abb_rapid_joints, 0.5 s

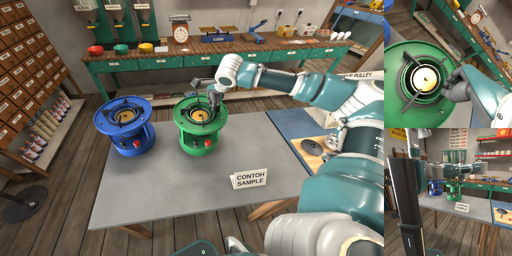R joints 101 70 -101 109 66 -71 52, 543 -313 229, -11 -6 -99, 98 -18 -10, 2, tips 19 39 124, 21 57 123, 3 55 119, -10 43 111, -21 39 59. Torso joints 742. Base. Head -23 48. Camera 126 -36 642, 62 -26 -74, -39 -92 0
MoveAbsJ [101.3,69.5,-101.4,108.5,66.1,-71.4,52.5], vmax, fine, tool0;
g_MoveTo 1.8;
Set_thumb [19.4,39.5,124.3];
Set_index [21.3,57.3,122.9];
Set_middle [2.8,55.3,119.3];
Set_ring [-10.4,43.1,111.4];
Set_little [-20.8,39.5,59.3];
Set_torso [742.4];
Set_base [0.0,0.0,0.0];
Set_head [-22.9,48.0];

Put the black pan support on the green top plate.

MoveAbsJ [101.2,69.5,-101.4,108.6,66.1,-71.3,52.6], vmax, fine, tool0;
g_MoveTo 33.3;
Set_thumb [16.5,23.2,124.2];
Set_index [22.7,71.2,124.9];
Set_middle [4.4,71.6,124.5];
Set_ring [-9.9,37.2,73.2];
Set_little [-20.7,39.5,59.3];
